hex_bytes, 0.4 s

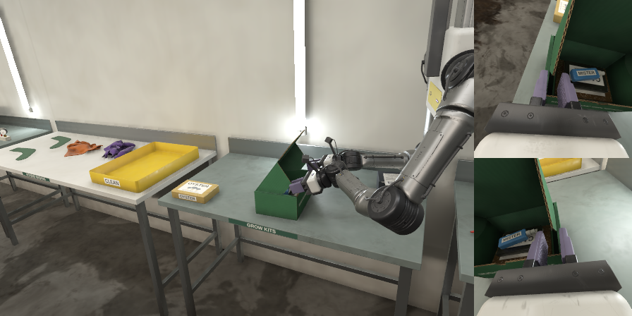R 277 575 1313, -87 22 44, 46 3 89, 24. L 173 567 1107, -82 41 40, 42 -2 90, 21. Base. Camera 710, -3 36 93, 100 9 0

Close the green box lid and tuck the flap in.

8BD8E958E79C703791CAD8948685407B97B590FB7D800800800
